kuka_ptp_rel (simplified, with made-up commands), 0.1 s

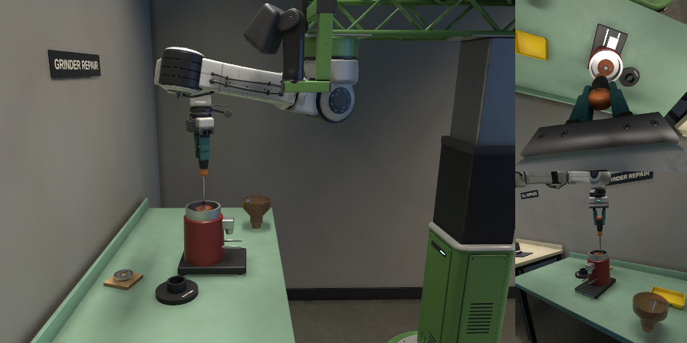R joints -22 101 94 109 -99 -82 -113, 679 -228 376, 0 0 -100, -45 89 0, 31. Torso joints 509. Base. Camera 541 1062 640, -3 -97 -24, -100 3 0

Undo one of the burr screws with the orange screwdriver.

PTP_REL {A1 -0.05, A2 0.29, A3 -0.15, A4 -0.04, A5 -0.35, A6 -0.06, A7 -5.84}
GRIP(21.4)
